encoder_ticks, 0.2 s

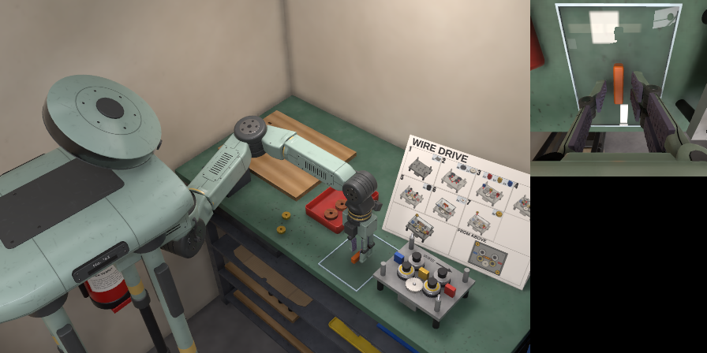R joints -23 101 91 106 80 86 -87, 641 -249 38, 0 0 -100, 6 -100 0, 35. Torso joints 616. Camera -168 -1031 1335, 42 62 -66, 77 -63 -10
1791,3199,3085,3259,2953,3026,1058,35,616

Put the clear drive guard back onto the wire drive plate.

1792,3192,3095,3262,2963,3018,1057,35,616
